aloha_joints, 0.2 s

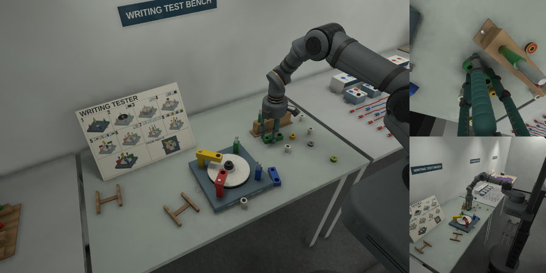R joints 25 -30 72 76 -9 37 -85, 636 -26 20, 0 0 -100, 99 -16 0, 49. Torso joints 862. Base. Camera -19 559 786, 70 -28 -66, -43 -90 -7
[0.437, -0.530, 1.255, 1.331, -0.165, 0.648, -1.488, 0.38, 0.862, 0.000, 0.000, 0.000]

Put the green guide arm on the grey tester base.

[0.437, -0.530, 1.255, 1.331, -0.165, 0.648, -1.488, 0.28, 0.862, 0.000, 0.000, 0.000]
